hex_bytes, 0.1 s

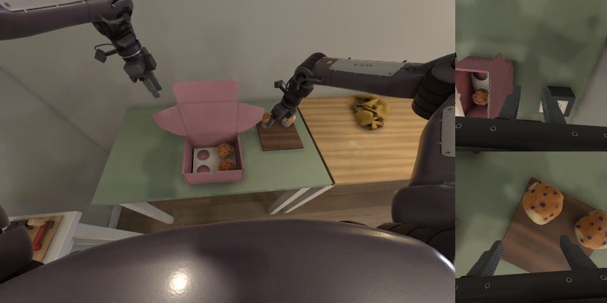R 228 530 508, -14 98 15, 81 2 59, 86. L -258 349 485, 17 99 1, -9 0 100, 31. Base. Head -6 57. Camera 645, 0 84 54, 100 0 0

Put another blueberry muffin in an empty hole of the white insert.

8AA85684C7F37EA8123738048007FE800800800B7B800800800800800
